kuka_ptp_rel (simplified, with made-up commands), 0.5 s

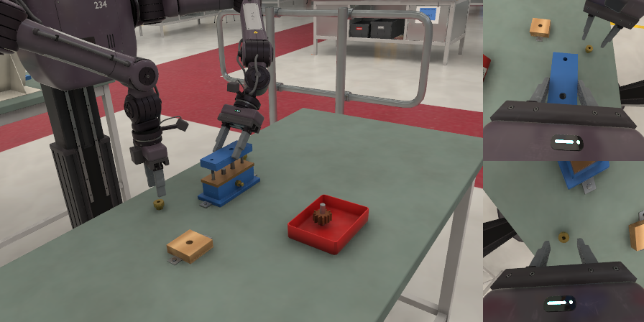R joints 97 17 -120 106 -61 -1 -79, 398 -44 63, 0 0 -100, 97 -25 0, 54. L joints 95 59 -122 105 -28 22 -125, 471 133 113, 7 -68 -73, -99 -10 0, 54. Torso joints 828. Base. Camera 1230 -542 552, -66 63 -42, 71 70 -6

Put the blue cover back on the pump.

L: PTP_REL {A1 -1.67, A2 -0.71, A3 -0.28, A4 -1.03, A5 1.35, A6 -0.49, A7 -0.87}
L: GRIP(43.8)
